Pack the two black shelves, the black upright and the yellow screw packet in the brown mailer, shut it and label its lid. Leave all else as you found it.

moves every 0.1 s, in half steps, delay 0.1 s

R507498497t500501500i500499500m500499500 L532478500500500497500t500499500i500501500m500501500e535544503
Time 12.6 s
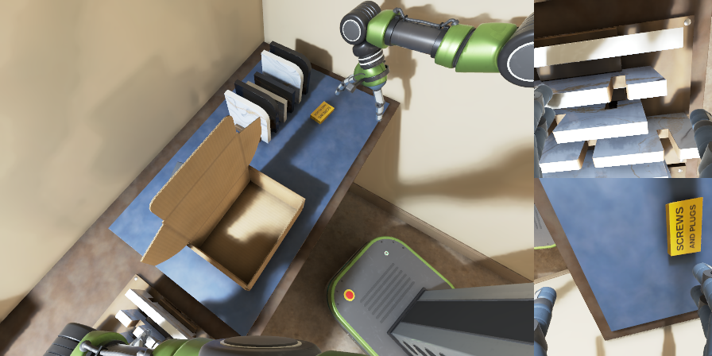C565 R562669388500600500431500573126t500425646i512574647m488574647e612584346 L437671219500600500569500427126t500575645i512426647m488426647e498565231

R502500504502496501500t500509500i500491500m500491500 L534472504501504496500t500491500i500509500m500509500e547560503
R498500510503488502500t500512500i500488500m500488500 L539468510503510495500t500488500i500512500m500512500e551562507
R491500516503482502500t500511500i500489500m500489500 L527464517505518496500t500489500i500511500m500511500
R490500518503480502500t500510499i500490499m500490499 L522466521507522497500t500489500i500511500m500511500
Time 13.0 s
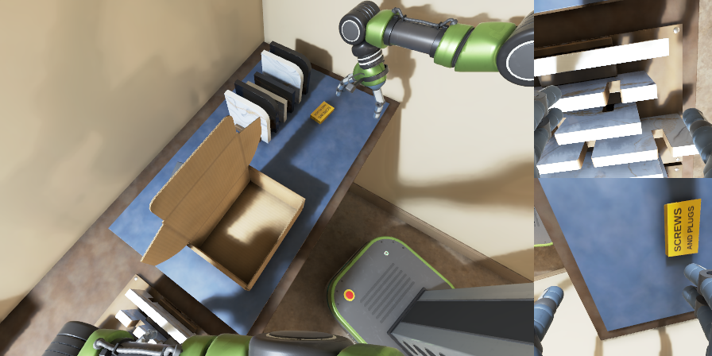C565 R560669390499600501427499569109t500436646i512562647m488562647e611582347 L440667220503600501565499424110t500564646i512437647m488437647e510579231

R487498522505470503500t500511500i500489500m500489500 L513460534512532501500t500489500i500511500m500511500
R483494532508458506500t500511500i500489500m500489500 L509452546515544503500t500489500i500511500m500511500
R481486538510446507500t500512500i500488500m500488500 L510442556519554508500t500489500i500511500m500511500
R482478539510440507500t500511500i500489500m500489500 L515436559521560512500t500489500i500511500m500511500
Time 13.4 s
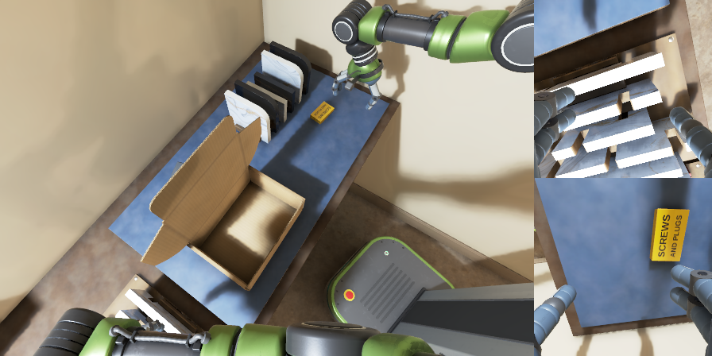C565 R556669396496600504414494551085t500448646i512550647m488550647e606578350 L441659227503600509545506411085t500552646i512449647m488449647e520586233

R484470537510438507500t500511500i500489500m500489500 L522432559522560518500t500489500i500511500m500511500
R487464535511438505500t500511500i500488500m500488500 L524432556522560521500t500489500i500511500m500511500
R489462534509438504500t500512500i500488500m500488500 L528432554521558522500t500489500i500512500m500512500
R487460535510438502500t500512500i500488500m500488500 L526432553520558524500t500489500i500511500m500511500
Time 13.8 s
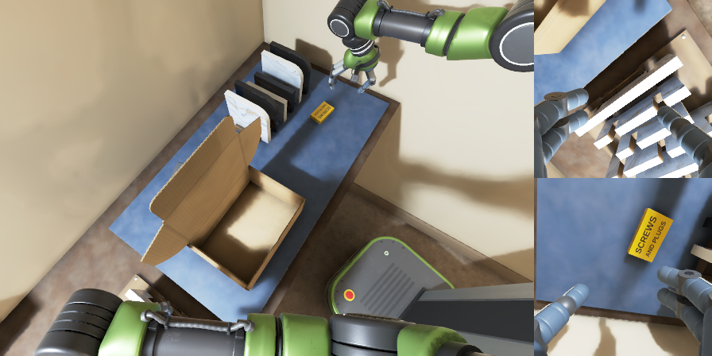C565 R553664402491599507402490520062t500460646i512539647m488539647e606578349 L444649237498598520514520403063t500541646i512460647m488460647e530593234

R485460536509438501500t500512500i500488500m500488500 L526432553520558527500t500493499i500505499m500505499
R485460536509438501500t500506499i500495499m500495499 L526434553522558528500t500499500i500501500m500501500
R485460536509438501500t500502500i500498500m500498500 L531434553523558526500t500493498i500506499m500506499
R486458537509440501500t500506499i500496499m500496499 L531432553522556525500t500482495i500514497m500514497
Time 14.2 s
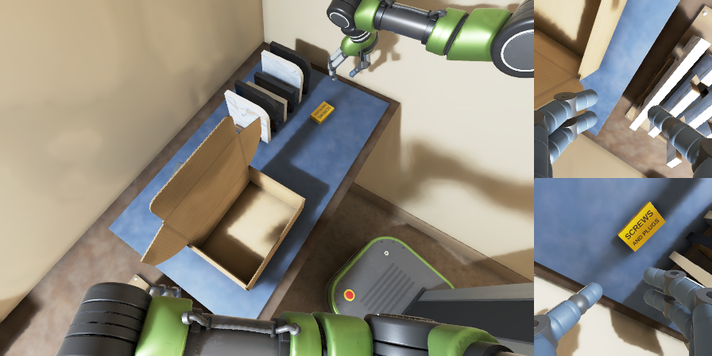C565 R549658409487599508402489482039t500472645i512527647m488527647e606579347 L448637246492594534476531408048t500533646i512467647m488467647e541598234

R487458535509440501500t500517495i500487497m500487497 L532432555523556523500t500498500i500501500m500501500
R489460534509444501500t500501500i500499500m500499500 L532432555523558523500i500498501m500498501
R490466528509450501500t500497501i500501501m500501501 L532432555523558523500
R493472524506460502500 L531432553524558524500t500505501
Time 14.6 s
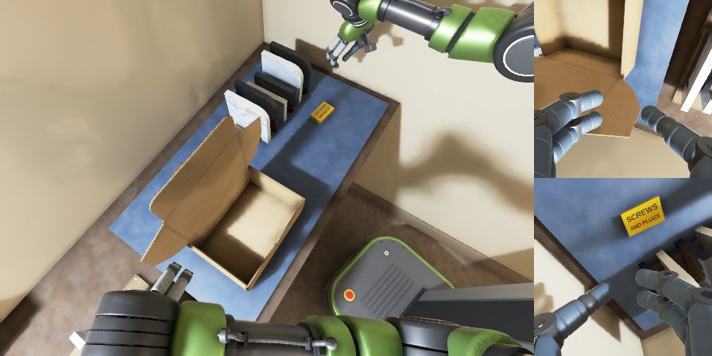C565 R546650416483598507417490445029t500477644i512523646m488523646e608581346 L454624258494587550438536430041t500529645i512471647m488471647e550601233

R497482515504472501500 L530432555524558524500
L530432555524558524500
L530434558524556524500
L527436558525556527500
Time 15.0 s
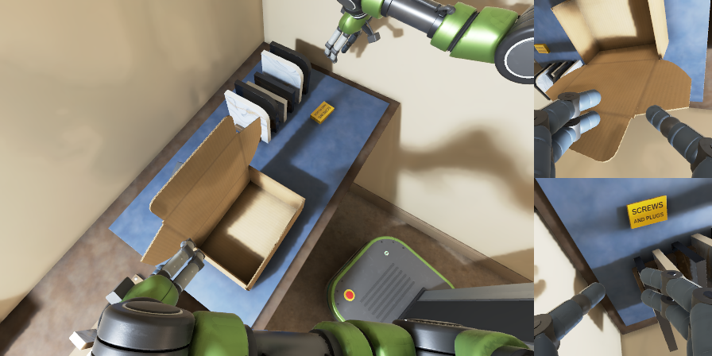C565 R545648418482598507424491435034t500474646i512525647m488525647e609582346 L458613266501579561416534457043t500531645i512470647m488470647e551602232

L524440563525556527500
L521444564523556526500
L518450569523556526500
L514456571522558525500
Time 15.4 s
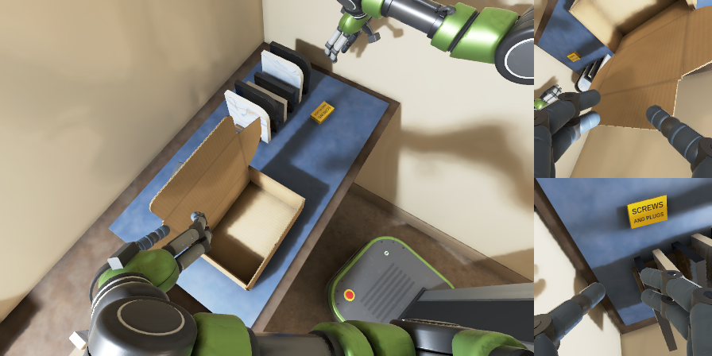C565 R545648418482598507424491435034t500474646i512525647m488525647e609582346 L462602279513570570402521497043t500531645i512470647m488470647e549601233

L511460571522556525500
L507464571521554522500
L505470562519546521500
L504476554517538517500
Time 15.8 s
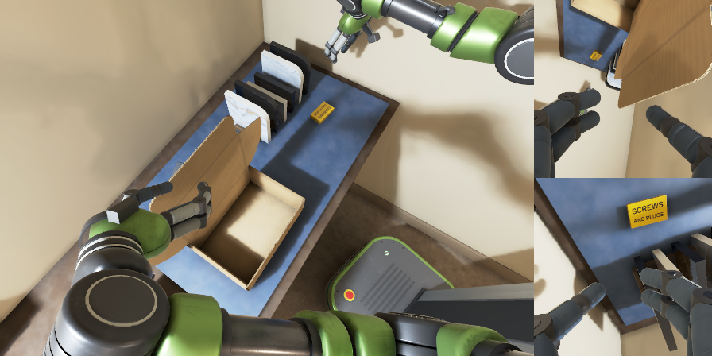C565 R545648418482598507424491435034t500474646i512525647m488525647e609582346 L463596290526565572404507528043t500531645i512470647m488470647e544599234

L505484535511526512500
R506498499
hold
hold
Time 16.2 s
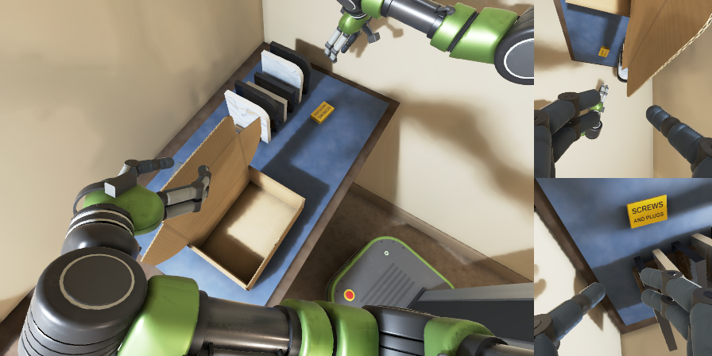C565 R545648418482598507424491435034t500474646i512525647m488525647e609582346 L463593296532563571409499542043t500531645i512470647m488470647e540598236

hold
L504500501
hold
R506500499 L506500502
L507500500
hold
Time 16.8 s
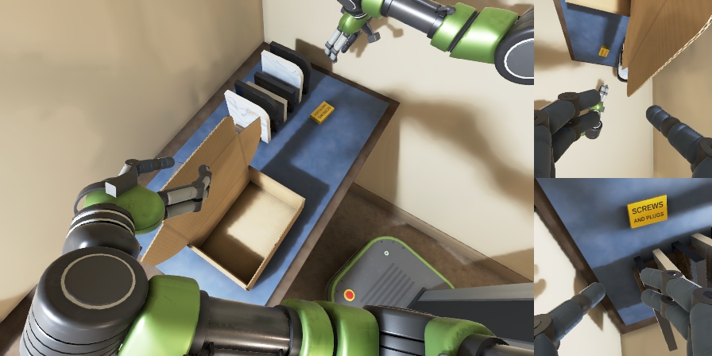C565 R545648418482598507424491435034t500474646i512525647m488525647e609582346 L463593296532563571409499542043t500531645i512470647m488470647e540598236

R507498497
hold
hold
hold
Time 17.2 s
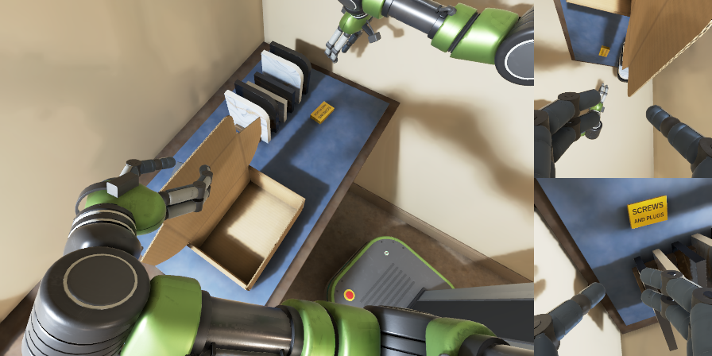C565 R545647418482598507424491435034t500474646i512525647m488525647e610583346 L464593296532563571409499542043t500531645i512470647m488470647e540598236

B503502506
B509505519
B518510537
B525515552
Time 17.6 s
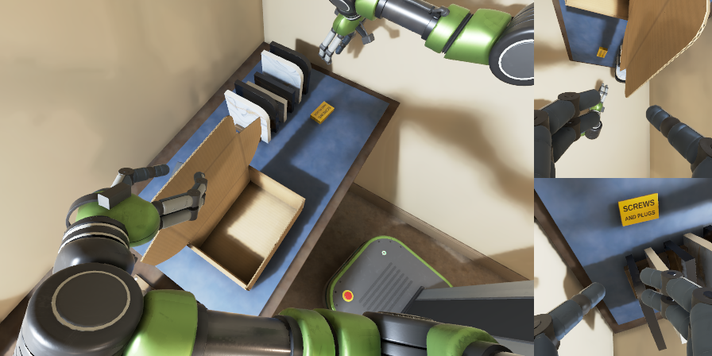C565 R533647414481598506428491431034t500474646i512525647m488525647e600582346 L459593288527563573407498536043t500531645i512470647m488470647e537598232

B529518560
B529519561
B527517555
R501500498 L501500498 B521513542
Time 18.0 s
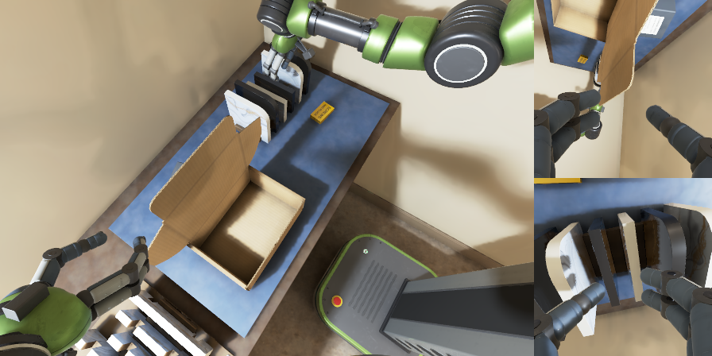C565 R491648398481598503441491420034t500474646i512525647m488525647e569581343 L439594261515563577402499520043t500531645i512470647m488470647e527597219

B512507525
hold
hold
hold
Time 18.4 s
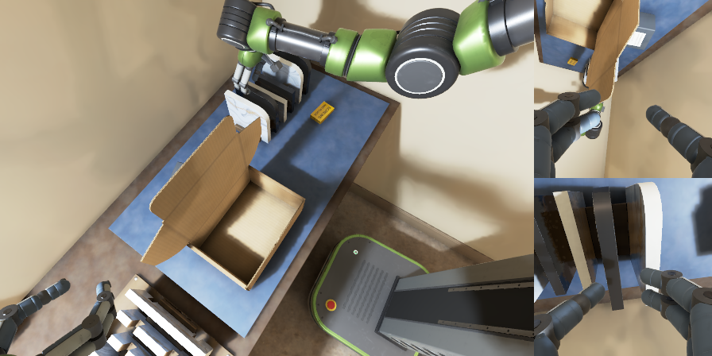C565 R482648392481598502445491417034t500474646i512525647m488525647e562582341 L437594253511563577401499515043t500531645i512470647m488470647e526597216

hold
hold
hold
hold
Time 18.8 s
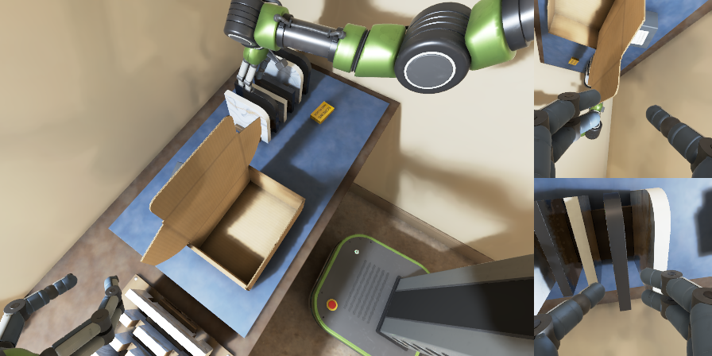C565 R483648393481598502445491417034t500474646i512525647m488525647e562581341 L437593254511563577401499515043t500531645i512470647m488470647e525597216

R504496498
hold
hold
hold
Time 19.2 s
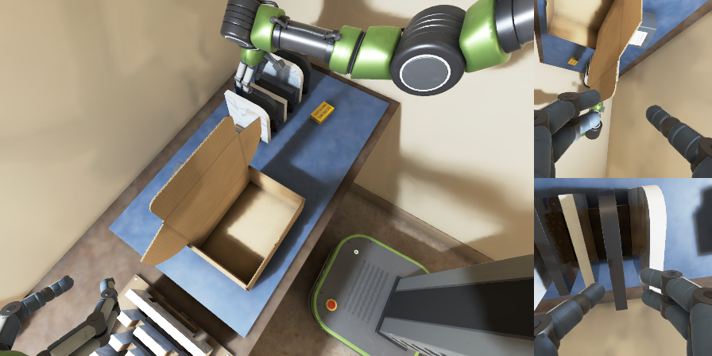C565 R482648392481598502445491417034t500474646i512525647m488525647e562581341 L437594253511563577401499515043t500531645i512470647m488470647e525597216

hold
R500518503t500504500i500496500m500496500 L500500500
R502536504t500505500i500495500m500495500
R504548505500498500500t500505500i500494500m500494500
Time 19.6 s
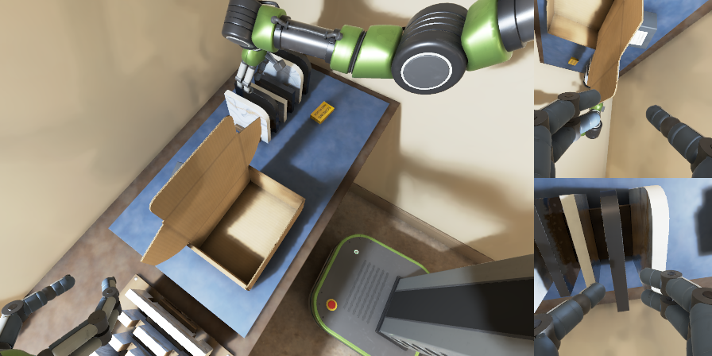C565 R482651393481598502445491417029t500476646i512523647m488523647e561580341 L437594253511563577401499515043t500531645i512470647m488470647e525597216

R505548503t500505500i500494500m500494500
R506536502t500505500i500494500m500494500
R504524501t500505500i500494500m500494500
Rt500505500i500494500m500494500
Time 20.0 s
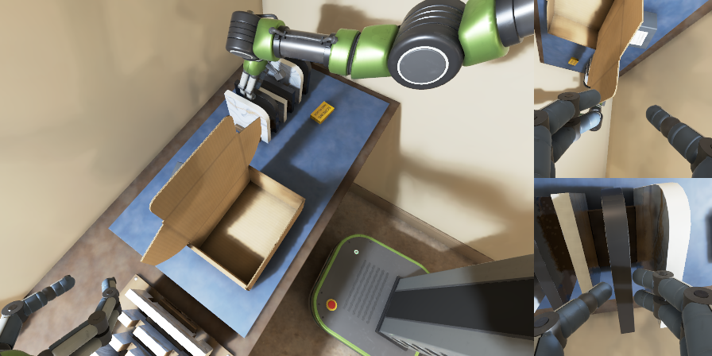C565 R482658393481598502445491417017t500482646i512516647m488516647e560579342 L437594253511563577401499515043t500531645i512470647m488470647e525597216

R503504500t500505500i500494500m500494500
Rt500506498i500495498m500495498
Rt500518491i500486493m500486493
Rt500529483i500477488m500477488
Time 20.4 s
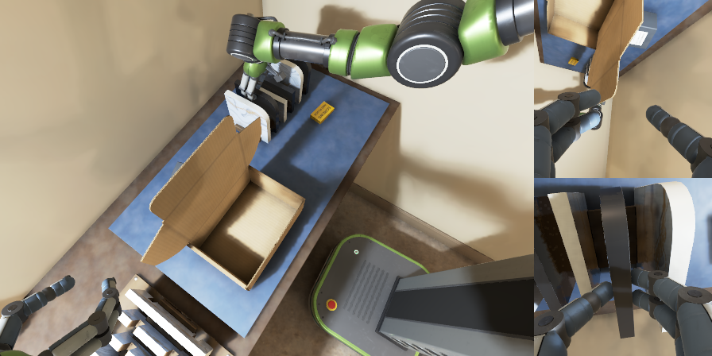C565 R482658393481598502445491417013t500484646i512514647m488514647e559578343 L437594253511563577401499515043t500531645i512470647m488470647e525597216

Rt500532480i500474486m500474486
Rt500530482
Rm500474487
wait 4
R503494500
hold
hold
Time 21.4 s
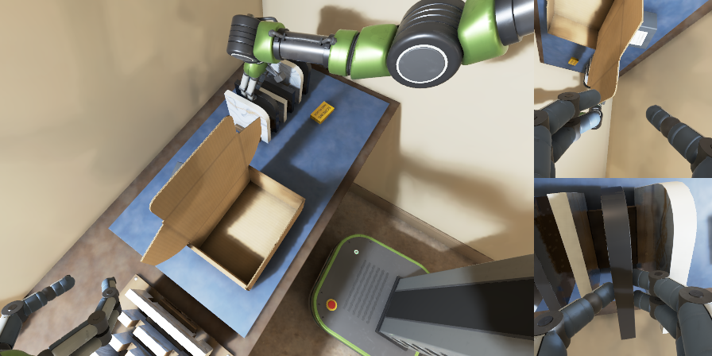C565 R482659393481598502445491417010t500486644i512514646m488514646e559578342 L437594253511563577401499515043t500531645i512470647m488470647e525597216

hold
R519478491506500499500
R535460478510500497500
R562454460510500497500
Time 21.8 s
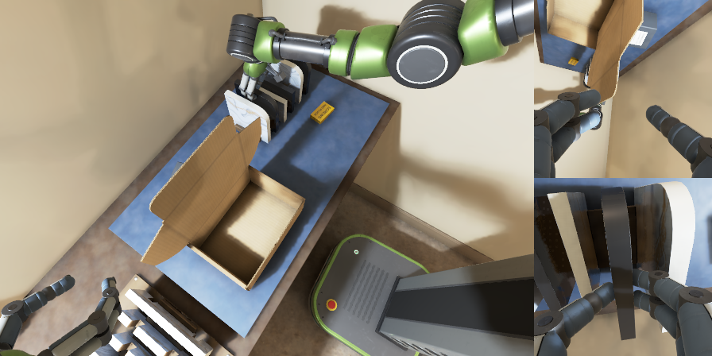C565 R483657393481598503445493417010t500486644i512514646m488514646e563582340 L437594254511563577401499515043t500531645i512470647m488470647e525597216

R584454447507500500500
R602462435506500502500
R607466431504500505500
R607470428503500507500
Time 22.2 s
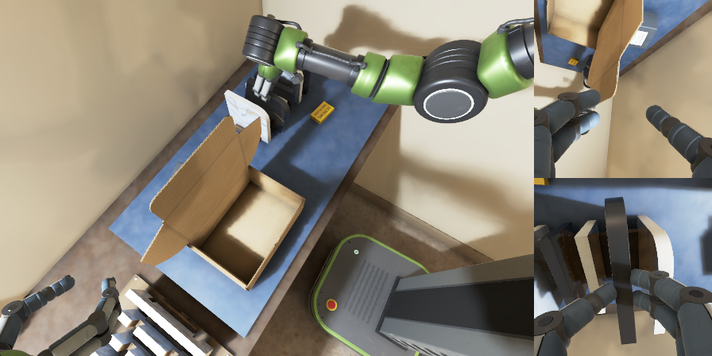C565 R497650383481598508445497416010t500487644i512514646m488514647e581596330 L437594253511563577401499515043t500531645i512470647m488470647e525597216

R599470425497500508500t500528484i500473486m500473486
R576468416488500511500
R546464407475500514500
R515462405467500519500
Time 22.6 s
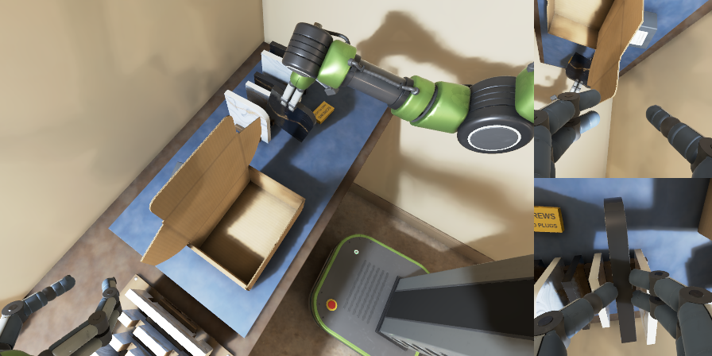C565 R513645370476597505446491417010t500486644i512514646m488514647e599602322 L437594253511563577401499515043t500531645i512470647m488470647e525597216

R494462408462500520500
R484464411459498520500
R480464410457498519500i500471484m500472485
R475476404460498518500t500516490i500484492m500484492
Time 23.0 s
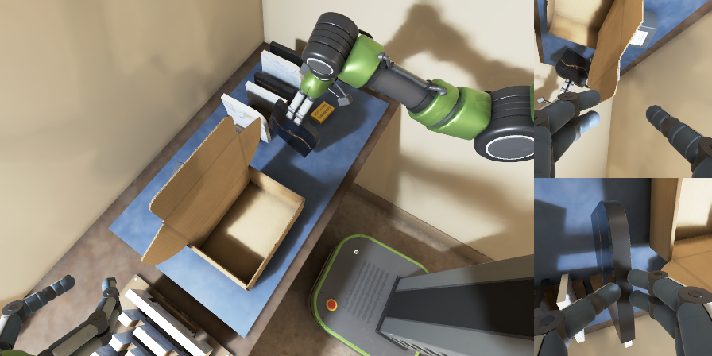C565 R512639355466593487447470420000t500499638i512503642m488503642e601603321 L437594253511563577401499515043t500531645i512470647m488470647e525597216

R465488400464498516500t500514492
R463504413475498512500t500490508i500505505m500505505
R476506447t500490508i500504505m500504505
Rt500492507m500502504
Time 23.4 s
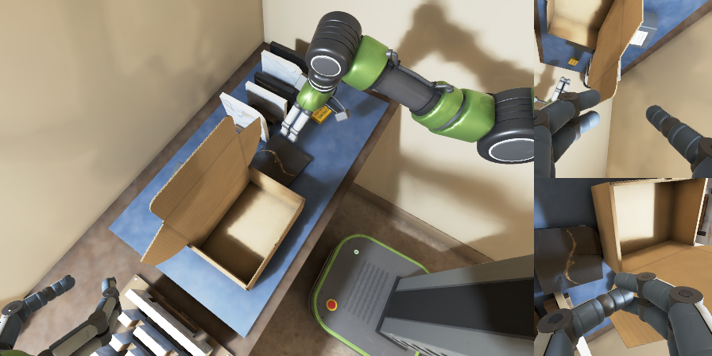C565 R506636338458585468452449428000t500500639i512502643m488502643e602603320 L437594253511563577401499515043t500531645i512470647m488470647e525597216

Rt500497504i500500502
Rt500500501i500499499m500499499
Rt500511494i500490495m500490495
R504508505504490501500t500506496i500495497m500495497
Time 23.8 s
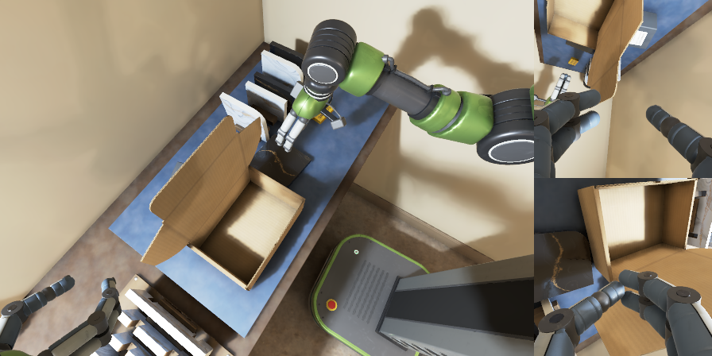C565 R505637335457584466453448429000t500493645i512505647m488504647e601603320 L437594253511563577401499515043t500531645i512470647m488470647e525597216

R503524510510478502500t500492499i500509500m500509500
R501542516516462502500t500479502i500520501m500520501
R502554521520452502500t500477502i500521501m500520501
R503558524525446503500i500519501m500519501
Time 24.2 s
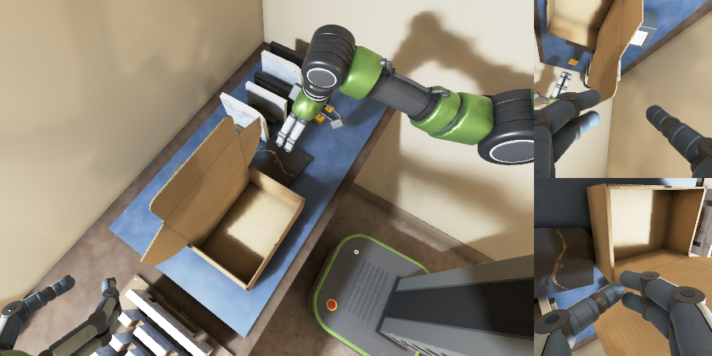C565 R505641336460585466461451422004t500488644i512509645m488509645e602603320 L437594253511563577401499515043t500531645i512470647m488470647e525597216

R504560525527444504500
R503562524527442504500
R503562524527442504500
R501562523527442504500
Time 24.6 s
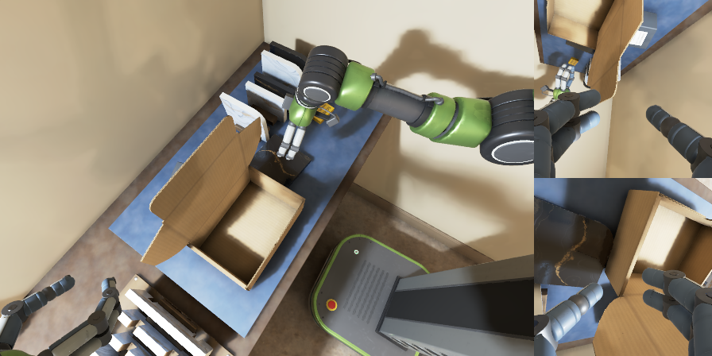C565 R505653341472590467496465407039t500471645i512527646m488527646e603603319 L437594253511563577401499515043t500531645i512470647m488470647e525597216

R501562523527444504500
R499562522527444504500
R499562522527444504500
R497562522527442504500
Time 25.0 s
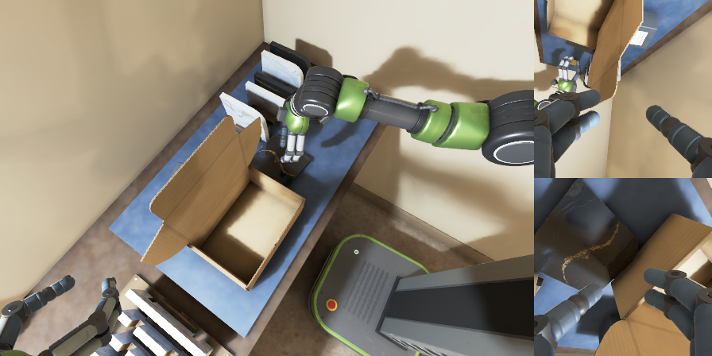C565 R505664345481595474529480406040t500471645i512528646m488528647e604604319 L437594253511563577401499515043t500531645i512470647m488470647e525597216

R493560520527442504500
R487556518524444500500
R484552516523446499500
R482544512521452498500
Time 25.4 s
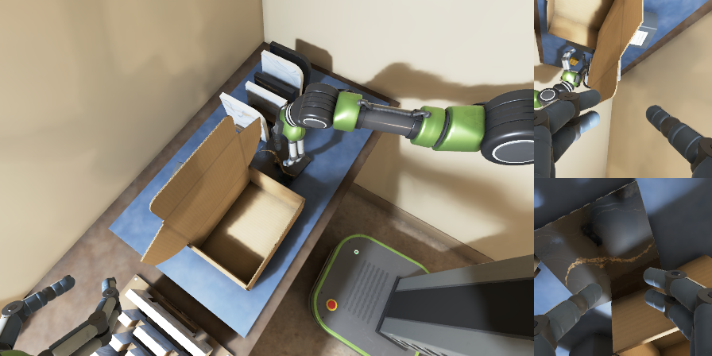C565 R503675348488598483560493420040t500471645i512528646m488528647e602603320 L437594253511563577401499515043t500531645i512470647m488470647e525597216

R483536510518462498500
R489522505513474499500
R495510504
hold
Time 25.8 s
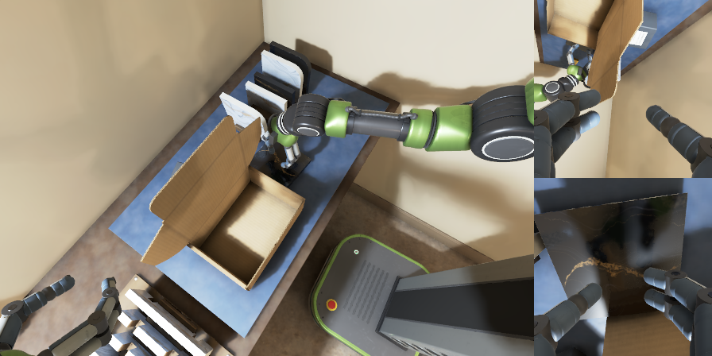C565 R500681350492599490575499434040t500471645i512528646m488528647e599602321 L437594253511563577401499515043t500531645i512470647m488470647e525597216

hold
R503498500
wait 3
R502500501
hold
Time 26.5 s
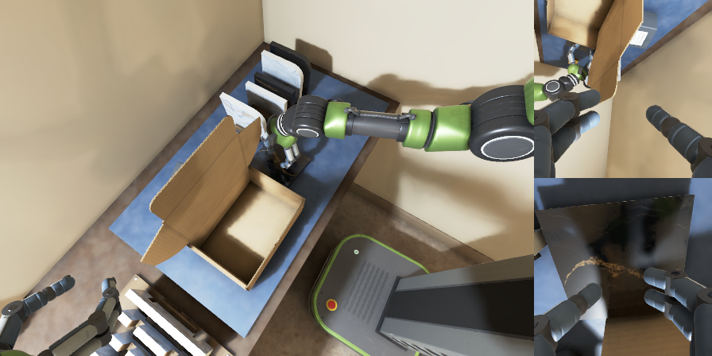C565 R500681350492599491576500436040t500471645i512528646m488528647e598602321 L437594253511563577401499515043t500531645i512470647m488470647e525597216

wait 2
Rt500498500i500502500m500502500
Rt500484502i500516502m500516502
Rt500458499i500540500m500540500
Rt500442490i500561490m500562488
Rt500442480i500559481m500558481
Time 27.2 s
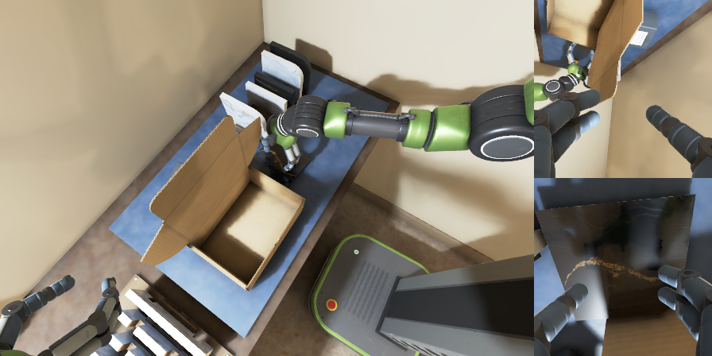C565 R500681350492599491576500436087t500447648i512551649m488551649e598602321 L437594253511563577401499515043t500531645i512470647m488470647e525597216

Rt500462481i500540480m500540480
R503500500t500480487
Rm500508494
hold
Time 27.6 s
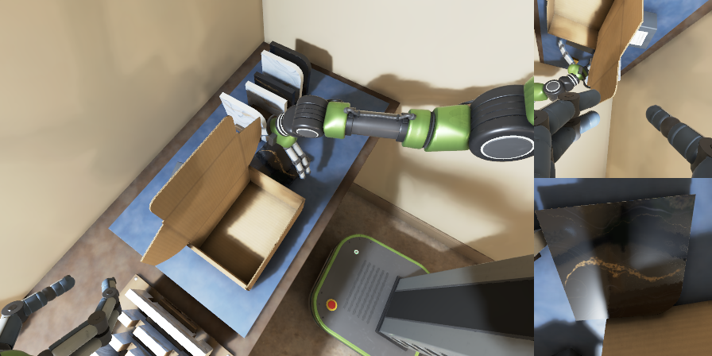C565 R500681350492599491576500436126t500398627i512600630m488598631e598602321 L437594253511563577401499515043t500531645i512470647m488470647e525597216

R502504501t500505503i500494503m500494503
R502522501m500494503
R500542500i500494503m500494503
R500552500t500506504i500495504m500495504
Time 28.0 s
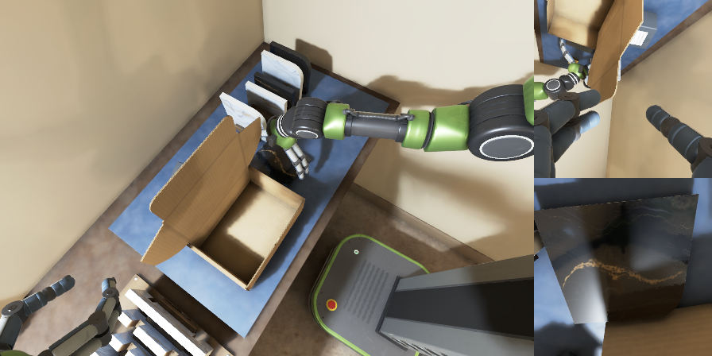C565 R500685350492599491576500436126t500403631i512593634m488593634e597602321 L437594253511563577401499515043t500531645i512470647m488470647e525597216

R500548500t500505504i500494504m500494504
R502536501t500505504i500495504m500495504
R503522500t500505503i500494504m500494504
R504510501t500507505i500495504m500495504
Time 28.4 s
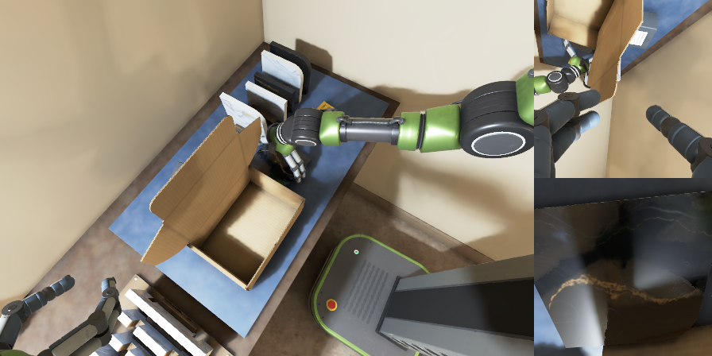C565 R500692350492599491576500436126t500409635i512588638m488588638e594601322 L437594253511563577401499515043t500531645i512470647m488470647e525597216

R504504501i500495503m500495503
Ri500495503m500495503
Ri500494504m500494504
Rt500500499i500501500
Rt500503502i500499500m500499500
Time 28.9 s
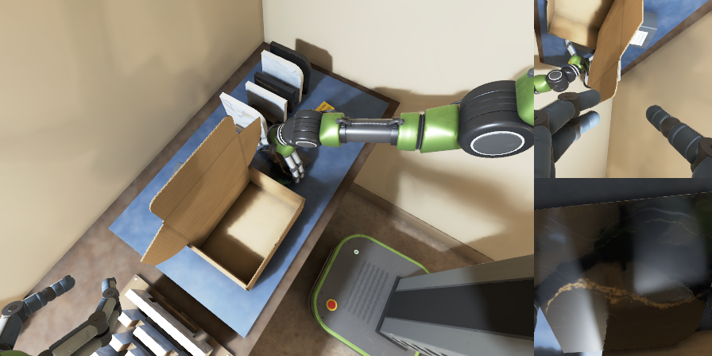C565 R500692350492599491576500436126t500413638i512583642m488582642e594601322 L437594253511563577401499515043t500531645i512470647m488470647e525597216

Rt500508504i500497501m500498500
Rt500512506i500493503m500495501
Ri500493503m500494502
Ri500492503m500494503
R503500500
R503500500498500499500m500493503
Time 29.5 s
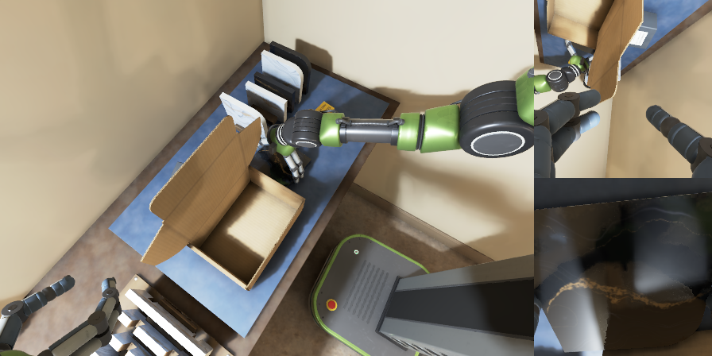C565 R500692350492599491576500436126t500416639i512582641m488582642e594601322 L437594253511563577401499515043t500531645i512470647m488470647e525597216

hold
R502500501
hold
R507500500498504499500
R518500498498514499500
R534500497498526499500
R548500495498538499500
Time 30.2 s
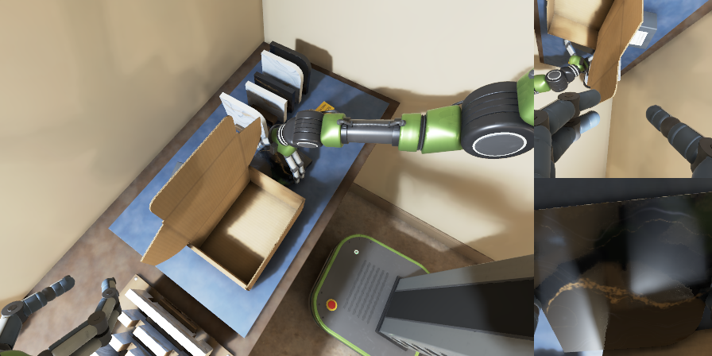C565 R502692350491599491572500431126t500415639i512582641m488581642e596602321 L437594253511563577401499515043t500531645i512470647m488470647e525597216

R555500495500544500500
R558500494500546500500
R558500494498546499500
R557502496498546499500
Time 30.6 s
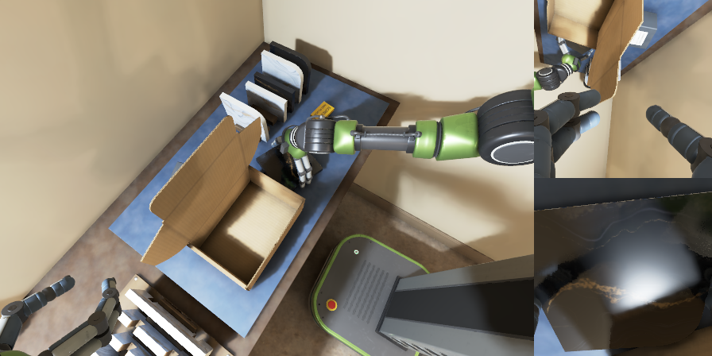C565 R511692349489599494551500414126t500415639i512582641m488581642e604604319 L437594253511563577401499515043t500531645i512470647m488470647e525597216

R555502495500548500500
R555500495500548500500
R558500494498548499500
R558500494498546499500
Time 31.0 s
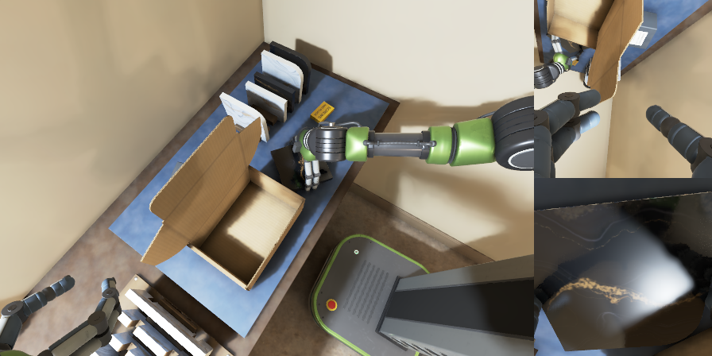C565 R520692348488599497525500403126t500415639i512582641m488581642e610604317 L437594253511563577401499515043t500531645i512470647m488470647e525597216

R558502494498546499500
R555502495500546500500
R555502495498546499500
R555500495498546499500t500508504i500492504m500495503
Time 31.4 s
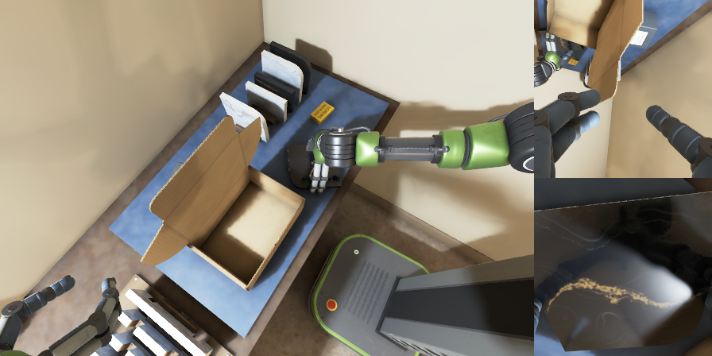C565 R529692347487599501498500400126t500415639i512582641m488581642e615605316 L437594253511563577401499515043t500531645i512470647m488470647e525597216

R556500493498546499500
R556502493498546499500
R556502493500546500500
R558502494500548500500
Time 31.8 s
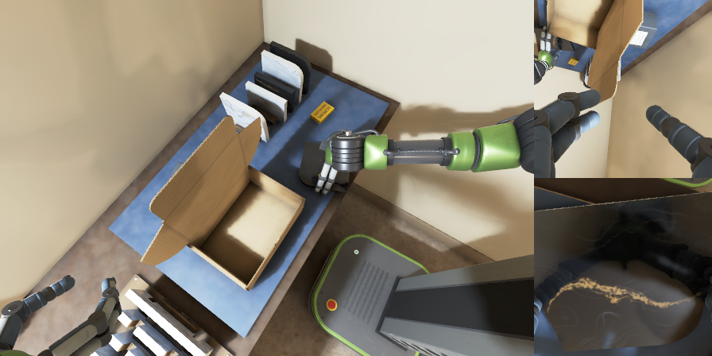C565 R539692346488599504470500405126t500415639i512582642m488582642e620605315 L437594253511563577401499515043t500531645i512470647m488470647e525597216

R555502495498546499500
R549502496498540499500
R539502496498530499500
R524502497498518499500
